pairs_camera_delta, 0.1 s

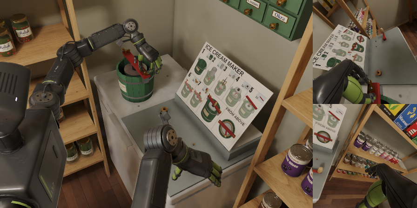R 113 211 803, 0 73 69, 100 -5 5, 96, tips 15 -12 123, 21 106 124, 4 106 125, -13 107 122, -28 104 102. L -37 -156 1301, 1 72 69, -82 -39 42, 38, tips 19 -9 124, 20 -47 122, 4 -78 125, -13 -78 122, -27 -80 109. Base. Camera 1852, 0 -73 -69

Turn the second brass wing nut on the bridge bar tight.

R: position x=-1 y=+0 z=+0 | L: position x=-2 y=+2 z=-1 rotation rx=+0.0 ry=+0.4 rz=+0.5 grip=-15 thumb thumb_x=-7 thumb_y=-4 thumb_z=+0 index index_x=+0 index_y=+0 index_z=-1 middle middle_x=+0 middle_y=+0 middle_z=+0 ring ring_x=+0 ring_y=+0 ring_z=+0 little little_x=+0 little_y=+0 little_z=+0 | base forward=+0 left=+0 turn_left=+0.0
